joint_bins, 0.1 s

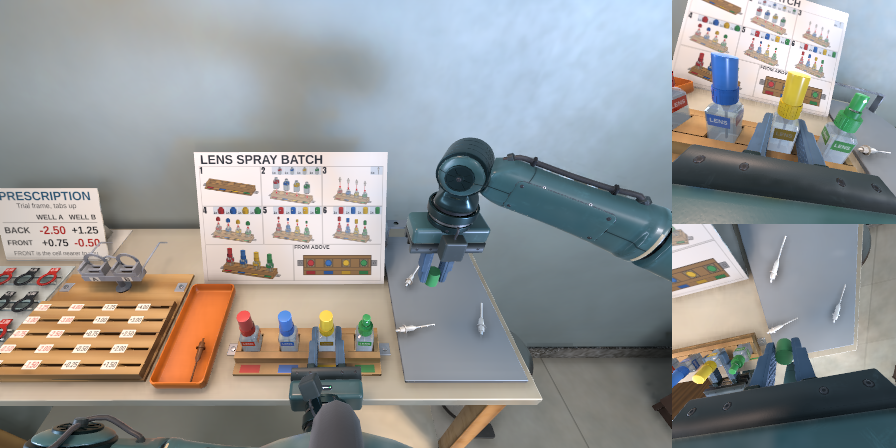R joints 73 40 -73 103 79 -98 59, 455 -167 961, -1 0 -100, 1 -100 0, 22. L joints 28 18 -95 100 -59 -91 -81, 403 17 850, 100 2 -8, 2 -100 0, 31. Torso joints 424. Base. Head 0 40. Camera 114 0 1361, 76 0 -64, 0 -100 0

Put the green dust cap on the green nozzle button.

129 117 125 132 128 127 143 30 128 128 128 128 128 128 128 54 128 128 128 128 128 128
